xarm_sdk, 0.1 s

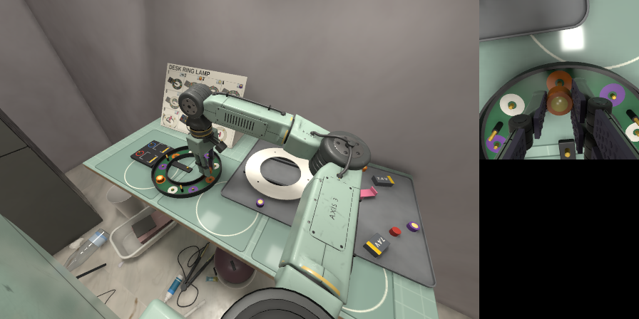R 569 348 67, 0 0 -100, -99 12 0, 24. Base. Head 28 43. Camera 229 39 520, 64 35 -68, 47 -88 0
arm.set_servo_cartesian([568.5, 347.7, 66.9, -179.7, 0.1, -97.1])
arm.set_gripper_position(168)
base.move(0.0, 0.0, 0.0)
head.move(28.3, 43.0)

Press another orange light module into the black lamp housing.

arm.set_servo_cartesian([567.5, 345.8, 46.8, -179.8, 0.1, -98.1])
arm.set_gripper_position(99)
base.move(-0.1, 0.0, 0.0)
